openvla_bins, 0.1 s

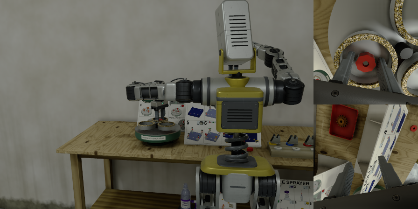R 444 -160 1766, 3 98 22, 28 20 -94, 45. L 19 93 1829, 3 98 21, -63 18 -76, 41. Base. Camera 594, -3 -98 -21

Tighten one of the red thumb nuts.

128 128 128 128 128 128 105 128 128 128 127 87 118 94 128 128 128
